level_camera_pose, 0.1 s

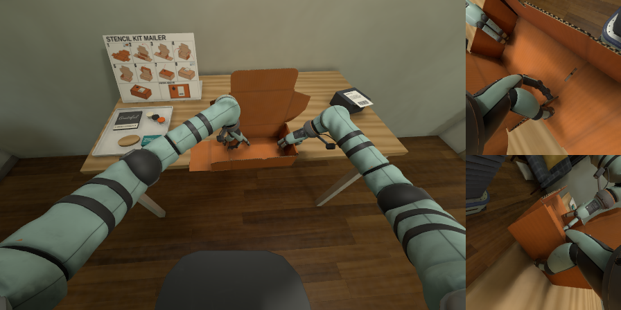R 229 539 423, 0 98 22, -100 1 -7, 11, tips 13 34 102, 18 57 104, 4 58 103. L -21 525 427, -49 86 13, -87 -48 -14, 50, tips 12 -27 105, 24 -45 102, 4 -133 80. Base. Head 0 46. Camera 1337, 0 81 58, 100 0 0
R557635356500598522400501493011t500500500i500500500m500500500 L495631357451586513413452486050t500500500i500500500m500500500 B500500500 E500500

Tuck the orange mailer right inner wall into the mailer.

R557635356498598522400500492000t503524487i500492498m500499500 L494633357443581512418444487035t502485496i491515492m508512513
